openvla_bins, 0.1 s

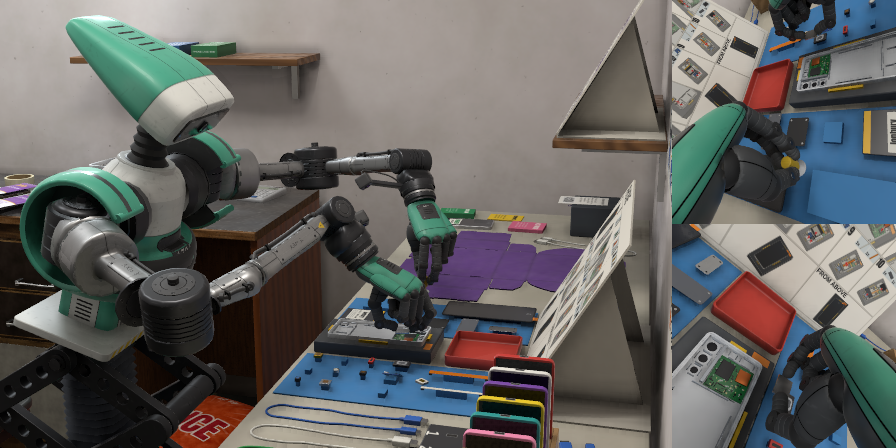R 109 177 1550, 7 97 24, 95 1 -30, 9, tips 18 30 107, 18 62 108, 7 45 64, -10 42 58, -22 41 53. L 161 97 1756, 1 97 25, -30 -23 92, 4, tips 15 -36 125, 25 -55 126, 6 -56 125, -10 -43 56, -22 -41 51. Base. Camera 614, -2 -97 -25

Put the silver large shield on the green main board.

133 126 143 128 128 126 0 128 128 128 128 128 128 128 128 128 128 128 128 128 128 128 128 128 128 128 128 128 0 128 128 128 128 128 128 128 128 128 128 128 128 128 128 128 128 128 128
